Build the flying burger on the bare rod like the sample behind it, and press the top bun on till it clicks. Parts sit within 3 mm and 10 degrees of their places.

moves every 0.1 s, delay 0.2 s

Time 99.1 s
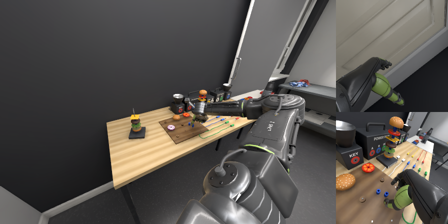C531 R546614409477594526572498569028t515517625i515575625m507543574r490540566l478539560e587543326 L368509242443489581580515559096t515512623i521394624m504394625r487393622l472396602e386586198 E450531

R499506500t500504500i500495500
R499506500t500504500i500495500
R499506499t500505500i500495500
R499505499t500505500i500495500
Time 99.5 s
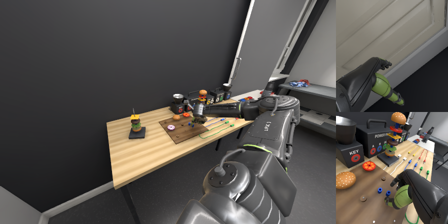C531 R545617410477594527572498569020t515521625i515569626m507543574r490540566l478539560e586544327 L368509242443489581580515559096t515512623i521394624m504394625r487393622l472396602e386586198 E450531

R500503499t500505500i500495500
R500502499t499505500i500495500
R500502499t499505500i500494500
Rt500505500i501494500
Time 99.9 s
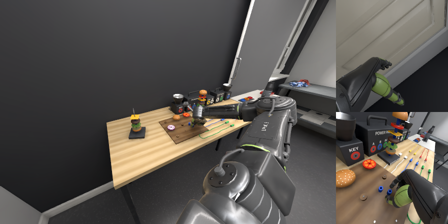C531 R545620410477594527572498569011t516527625i515563626m507543574r490540566l478539560e585545328 L368509242443489581580515559096t515512623i521394624m504394625r487393622l472396602e386586198 E450531

Rt500505500i501494500
Rt500506500i501494500
Rt500503499i500497499
Rt500504498i500496498m500500498r500500498l500500498
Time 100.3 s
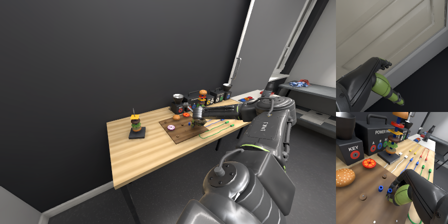C531 R545621410477594527572498569003t515532625i516557626m507543574r490540566l478539560e585545328 L368509242443489581580515559096t515512623i521394624m504394625r487393622l472396602e386586198 E450531

Rm500500497r500500497
Rl501500497
Rm500500497r500501498l501501498
R500497499
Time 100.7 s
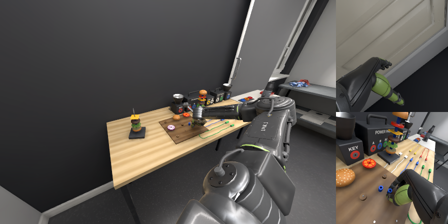C531 R545621410477594527572498569003t515532624i516557626m507543572r490540564l478539558e585545328 L368509242443489581580515559096t515512623i521394624m504394625r487393622l472396602e386586198 E450531

R500490499
R498481499
R489472497500498500500
R478467495500496500500
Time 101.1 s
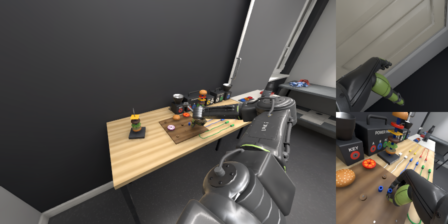C531 R545618410477594527572498569003t515532624i516557626m507543570r490541562l479540556e586544327 L368509242443489581580515559096t515512623i521394624m504394625r487393622l472396602e386586198 E450531

R466469493500494500500
R457474492500492500500
R452477492500490500500
R451478491500489500500
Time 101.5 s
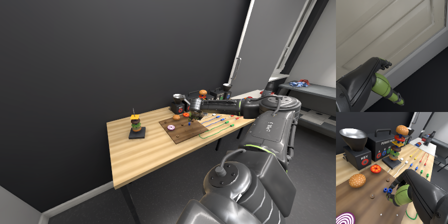C531 R533605408475594525567498574003t515532624i516557626m507543570r490541562l479540556e585545329 L368509242443489581580515559096t515512623i521394624m504394625r487393622l472396602e386586198 E450531

R452480491500489500500
R451479491500488501500
R451478491501488501500
R453477492501488500500
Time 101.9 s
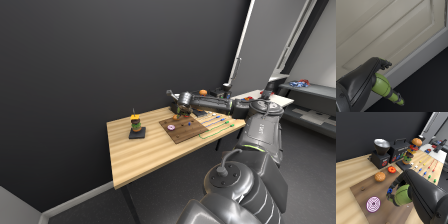C531 R512597404471594520554499584003t515532624i516557626m507543570r490541562l479540556e578554336 L368509242443489581580515559096t515512623i521394624m504394625r487393622l472396602e386586198 E450531

R453476492500487500500
R454475492500487500500
R455474491501488500500e464512516
R455472491501488500500e461506515
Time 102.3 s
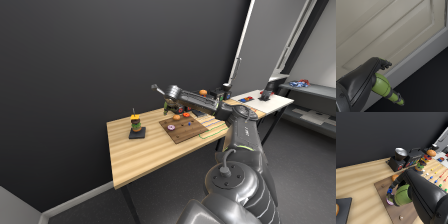C531 R491587401468594514537499593003t515532624i516557626m507543570r490541562l479540556e564563344 L368509242443489581580515559096t515512623i521394624m504394625r487393622l472396602e386586198 E450531

R455471491500489500500e457503514
R456472491500490501500e456499512
R457475492500491501500
R459477492501493500500
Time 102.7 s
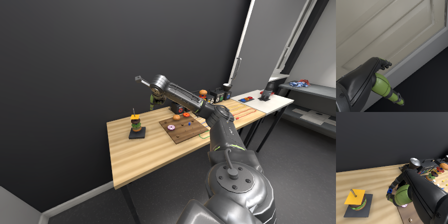C531 R471575397466594508520499598003t515532624i516557626m507543570r490541562l479540556e546565350 L368509242442489581580515559096t515512623i521394624m504394625r487393622l472396602e386586198 E450531

R468483493501495500500
R478489495
R489494497500499501500
hold
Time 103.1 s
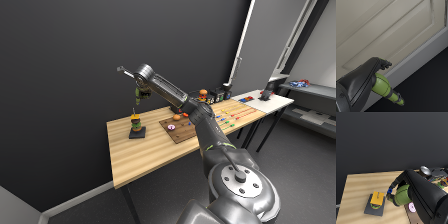C531 R455567395466594505511498599003t515532624i516557626m507543570r490541562l479540556e532562352 L368509242443489581580515559096t515512623i521394624m504394625r487393622l472396602e387585198 E450531

hold
hold
hold
hold
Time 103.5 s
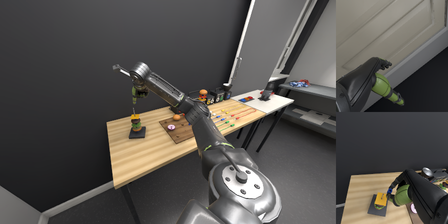C531 R453566394465594505510499599003t515532624i516557626m507543570r490541562l479540556e531562352 L368508242443489581580515558096t515512623i521394624m504394625r487393622l472396602e386585198 E450531

hold
hold
hold
R502499499
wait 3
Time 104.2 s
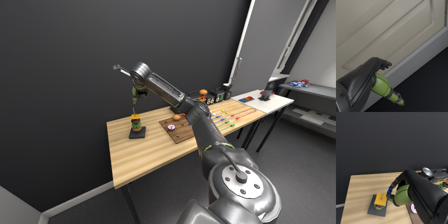C531 R453566395465593505510499599003t515532624i516557626m507543570r490541562l479540556e531562352 L368509242443489581580515559096t515512623i521394624m504394625r487393622l472396602e386585198 E450531

R496501498
R491504498
R490507499
R493508499
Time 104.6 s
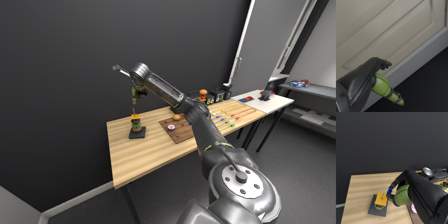C531 R451567394465593505510499599003t515532624i516557626m507543570r490541562l479540556e529563352 L368509242443489581580515559096t515512623i521394624m504394625r487393622l472396602e386585198 E450531

R496509499
R498509499
R500508499t501503500r500500499l500500499
R501506499
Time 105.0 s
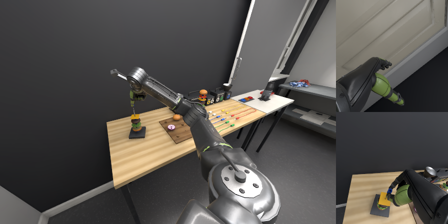C531 R449572395465593505510499599003t515532624i516557626m507543570r490541562l479540556e529565351 L368509242443489581580515559096t515512623i521394624m504394625r487393622l472396602e387585198 E450531

R501504499
R500502498
R500501498
hold
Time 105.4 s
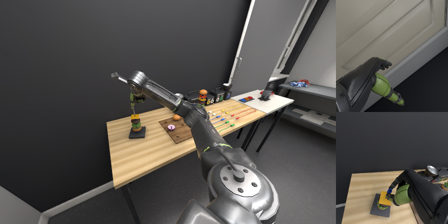C531 R449574394465594505510499599003t515532625i516557626m507543570r490541561l479540555e529566351 L368509242443489581580515559096t515512623i521394624m504394625r487393622l472396602e387585198 E450531

hold
R501498499
R501499499
R500505499
R500512499
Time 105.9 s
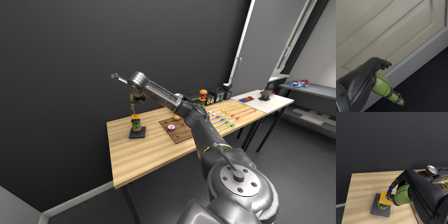C531 R449575394465593505510499599003t515532625i516557626m507543570r490541561l479540555e530566351 L368509242443489581580515559096t515512623i521394624m504394625r487393622l472396602e387585198 E450531

R501518499
R501522499
R501521499
R501517499e505504499
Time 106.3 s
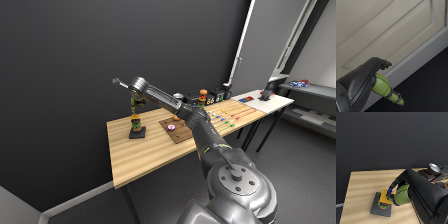C531 R449584395465594505510499599003t515532625i516557626m507543570r490541561l479540555e532570351 L368509242443489581580515558096t515512623i521394624m504394625r487393622l472396602e387585198 E450531

R500510498
R500504498
R500501499
hold
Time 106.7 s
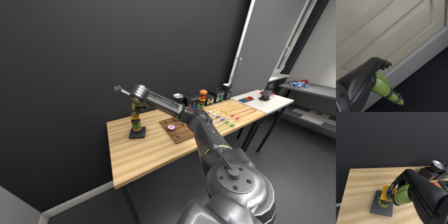C531 R449588394465593505510498599003t515532625i516557626m507543570r490541561l479540555e534571350 L368509242443489581580515559096t515512623i521394624m504394625r487393622l472396602e387586198 E450531

hold
hold
Rt500502499i500498499
R502497499t500499500i500499500
R509496498t500498500i500502500
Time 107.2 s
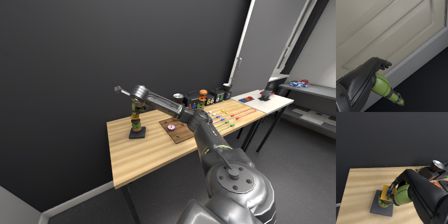C531 R449588395465593505510498599003t515532625i516557626m507543570r490541561l479540555e534572350 L368509242443489581580515559096t515512623i521394624m504394625r487393622l472396602e387586198 E450531

R518494497t500496500i499504500
R528494497t500491500i499512500m500500501r500500501l500500501
R535495499500501500500t500480500i499523500m500500502r500500502l500500502
R541500507500504500500t500471500i499531500r500499503l500499503
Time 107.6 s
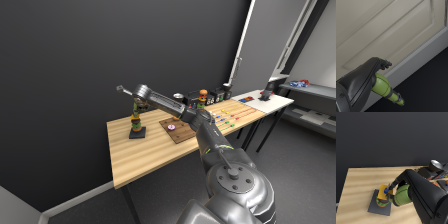C531 R454587394465593505510498599007t515529625i516559625m507543570r490541561l479540555e541571350 L368509242443489581580515558096t515512623i521394624m504394625r487393622l472396602e387586198 E450531

R545505516500506500500t500475500i500528500m499500502r500499503
R543510523500508500500t500485499m499500503r500500502
R542513527500509501500r500500502l500500501
R540514527500510501500
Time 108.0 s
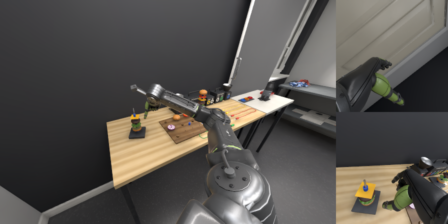C531 R472588399465593508517498599054t515500625i515594626m506543572r490540565l478539558e556568347 L368509242443489581580515558096t515512623i521394624m504394625r487393622l472396602e386586198 E450531

R541513527501511501500
R542513526501512500500
R543512524500512500500
R543510523500512501500
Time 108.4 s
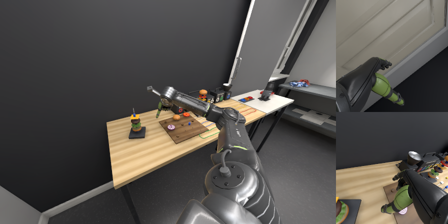C531 R491595412465593514532498595058t515497624i515597626m506543574r490540566l478539559e566565343 L368509242443489581580515558096t515512623i521394624m504394625r487393622l472396602e386586198 E450531

R544510523501512501500
R545510522501512500500
R544509522501512500500
R544509523501511500500
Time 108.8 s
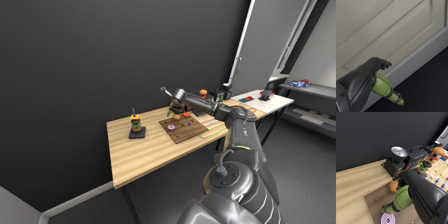C531 R510600423468592520549498587058t515497624i515597626m506543574r490540566l478539559e571561340 L368509242443489581580515558096t515512623i521394624m504394625r487393622l472396602e386586198 E450531

R544510523500510500500
R542509523500509501500
R538509522501507501500
R528507517501505500500
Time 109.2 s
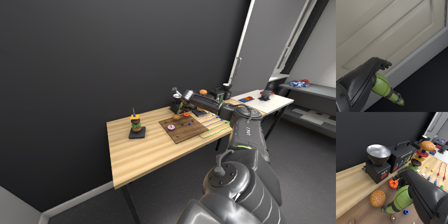C531 R532606435471592526564499577058t515497624i515597626m506543574r490540566l478539559e573560339 L368509242443489581580515558096t515512623i521394624m504394625r487393622l472396602e386586198 E450531

R518505511
R509501505
R503499500
R500498498501501500500
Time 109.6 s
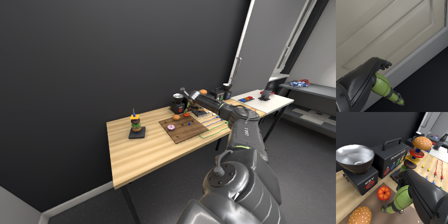C531 R541609441472592527567499574058t515497624i515597626m506543574r490540566l478539559e571562339 L368509242443489581580515558096t515512623i521394624m504394625r487393622l472396602e386586198 E450531

hold
hold
hold
R497507502t500505500i500497500e494503504
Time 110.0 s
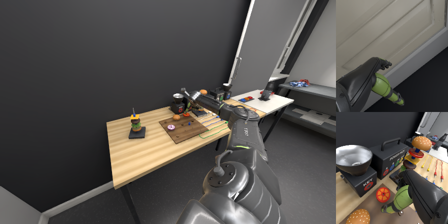C531 R541609441472592528567498574058t515497624i515597626m506543574r490540566l478539559e572562339 L368509242443489581580515559096t515512623i521394624m504394625r487393622l472396602e386586198 E450531

R493515505e489508506
R492517505500500500500t500505500i500497500
R494517503t500505500i500497500
R497513502t500505500
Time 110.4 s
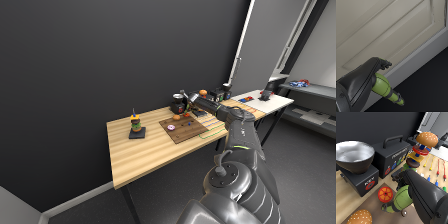C531 R539615443472592528567498574052t515502624i515594626m506543574r490540566l478539559e568565341 L368509242443489581580515559096t515512623i521394624m504394625r487393622l472396602e386586198 E450531

R499509501t500505500i500497500
R499505499t500505500i500497500
R499502499t500504500
Rt500504500i500497500
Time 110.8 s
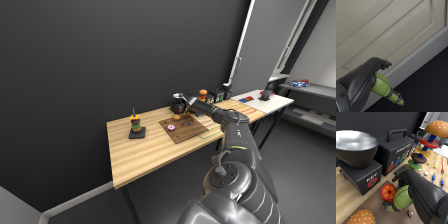C531 R538620444472592528567498574044t515508624i515590626m506543574r490540566l478539559e566567342 L368509242443489581580515558096t515512623i521394624m504394625r487393622l472396602e386586198 E450531

Rt500504500
Rt500504500i500497500
Ri500497500
Rt500498500
Ri500497500
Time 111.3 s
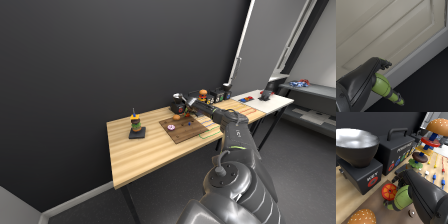C531 R538620444472592528567498574037t515512624i515585626m506543574r490540566l478539559e566568342 L368509242443489581580515559096t515512623i521394624m504394625r487393622l472396602e386586198 E450531

Ri500497500
hold
Ri500497500
Ri500496500
hold
Ri500495500
Ri500495500
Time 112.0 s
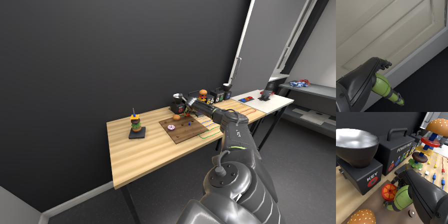C531 R538620444472592528567498574037t515510624i515580626m506543574r490540566l478539559e566568342 L368509242443489581580515559096t515512623i521394624m504394625r487393622l472396602e386586198 E450531

Ri500494500
Ri500493500
R500498498t500501500i500497499
Rt500508500i500494499m500500499r500500499
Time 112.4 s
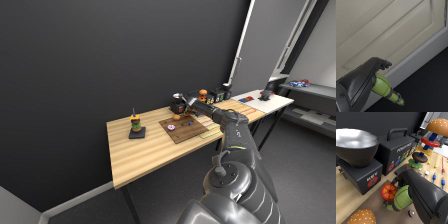C531 R538620444472592528567498574035t515509624i515575626m506543574r490540566l478539559e566568342 L368509242443489581580515559096t515512623i521394624m504394625r487393622l472396602e386586198 E450531

Rt500514499i501489497m501500497r500500497l501500497
Rt500517499i501485497
Rm500500497r500500497
R500493498t501516498i502484497m500500497r500500497l501501498
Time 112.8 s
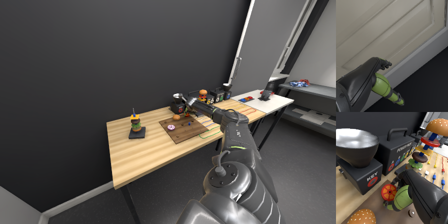C531 R538620444472592528567498574033t515511624i515573625m506543572r490540564l479539558e566568342 L368509242443489581580515558096t515512623i521394624m504394625r487393622l472396602e386586198 E450531

R500485498m500500497r500500497l501501498
R496478493500499500500m500500497r500500497l500500498
R488475482500498500500m500500497r500500497l500500498
R478476472500496500500
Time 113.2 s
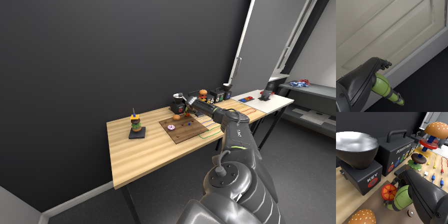C531 R537616444472592528567498574032t515512624i515573625m506543569r490540561l479540555e567566341 L368509242443489581580515559096t515512623i521394624m504394625r487393622l472396602e386586197 E450531

R470480467500493500500m500500497r500501498l500501498
R463482467500492500500
R460481470499491500500
R458479473499490500500m500501498r499501498l500501499
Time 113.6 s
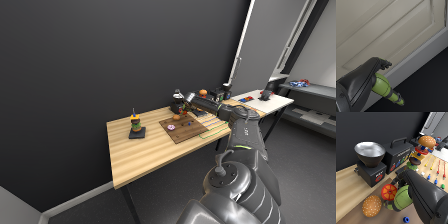C531 R527607432470592526562498579032t515511624i515573626m506543565r491541558l479541552e573560339 L368509242443489581580515559096t515512623i521394624m504394625r487393622l472396602e386586198 E450531

R458477475500489500500
R458475477500488501500
R459474479500488501500m500501500r500502499
R458473479500488500500
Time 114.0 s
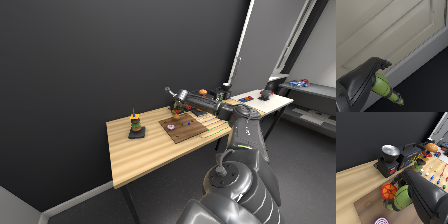C531 R508598421467592521549498587032t515511624i515573626m506544563r490542556l478542551e571561340 L368509242443489581580515559096t515512623i521394624m504394625r487393622l472396602e386586198 E450531

R458473480500489500500
R458473480500489500500e476506511
R459473479500489500500
R459473478500490500500
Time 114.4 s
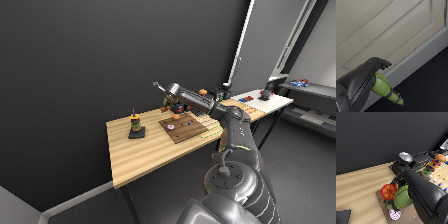C531 R489587412464592515533498594033t515511624i515573626m506545563r490543556l478542551e562565345 L368509242443489581580515559096t515512623i521394624m504394625r487393622l472396602e386586198 E450531

R459475476500490500500
R460476475500491500500
R462478475500493501500
R468482478500495501500
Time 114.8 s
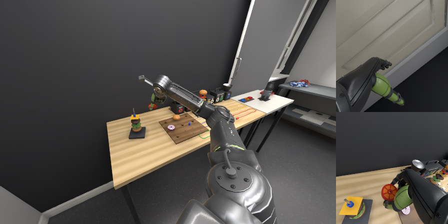C531 R471577402462592509518498598033t515511624i515573626m506545563r490543556l478542551e548566349 L368509242443489581580515559096t515512623i521394624m504394625r487393622l472396602e387586198 E450531

R478488483500497500500
R487493489500498500500
R495496495
R500498498
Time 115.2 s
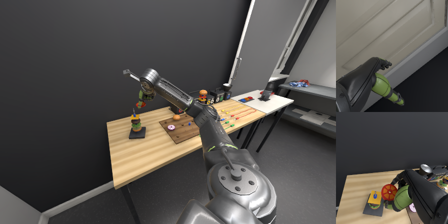C531 R459570394461592506511498599033t515511624i515573626m506545563r490543556l478542551e539566351 L368509242443489581580515559096t515512623i521394624m504394625r487393622l472396602e387586198 E450531

hold
hold
hold
hold
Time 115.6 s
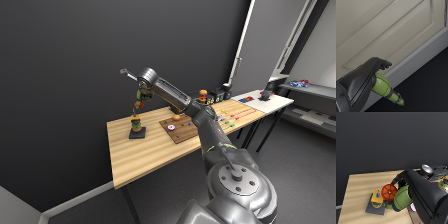C531 R458570394461592506511499599033t515511624i515573626m506545563r490543556l478542551e538566351 L368509242443489581580515559096t515512623i521394624m504394625r487393622l472396602e387586198 E450531

hold
R490501500
R480503502e481498502
R478505502
R483505502501500500500
R490507501
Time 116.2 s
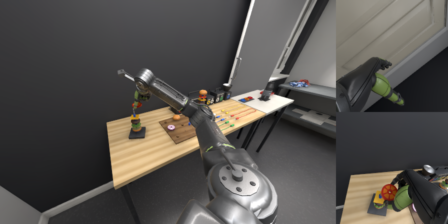C531 R453571395461592505511499599033t515511624i515573626m506545563r490543556l478542551e533566351 L368509242443489581580515559096t515512623i521394624m504394625r487393622l472396602e386586198 E450531

R496507499
R499506499
R500504499
R501504499
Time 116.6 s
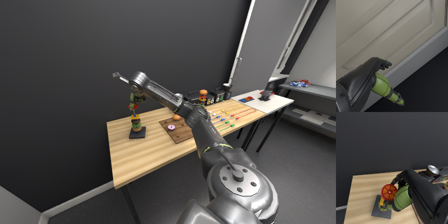C531 R449575395461592506511498599033t515511624i515573626m506545563r490543556l478542551e531567351 L368509242443489581580515558096t515512623i521394624m504394625r487393622l472396602e387586198 E450531

R501503499
hold
hold
hold
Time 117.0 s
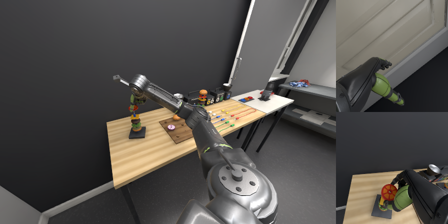C531 R449577395461592506511498599033t515511624i515573626m506545563r490543556l478542551e531568351 L368509242443489581580515559096t515512623i521394624m504394625r487393622l472396602e387586198 E450531

R501506498
R501513498
R500516499
R500516499
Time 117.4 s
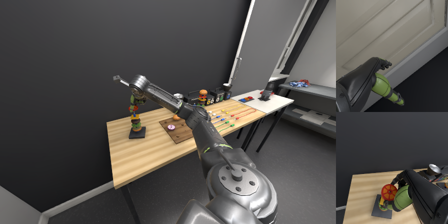C531 R449579395461592506511498599033t515511624i515573626m506545563r490543556l478542551e532569351 L368509242443489581580515559096t515512623i521394624m504394625r487393622l472396602e387586198 E450531

R500511499
R500506499
hold
hold
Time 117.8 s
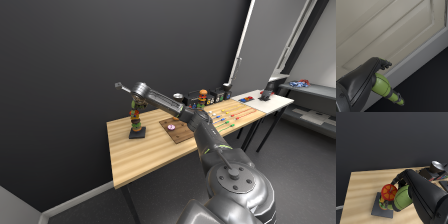C531 R449585395461592506511498599033t515511624i515573626m506545563r490543556l478542551e534572350 L368509242443489581580515559096t515512623i521394624m504394625r487393622l472396602e387586198 E450531

hold
hold
hold
Rt501508500i500492499
R502498499t500499500i500499500
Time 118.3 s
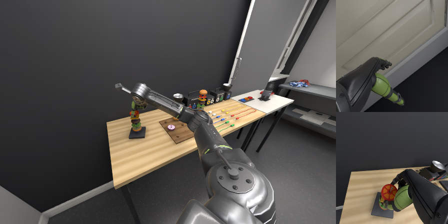C531 R449585395461592506511498599033t515511624i515573626m506545563r490543556l478542551e534572350 L368509242443489581580515559096t515512623i521394624m504394625r487393622l472396602e387586198 E450531

R510496498t500498500i500502500
R519495497t500496500i501504500
R529494496t499493500i500512500m500499503r500499502l500499501
R537495497500502500500t500496500m500499506r500496503l500500503
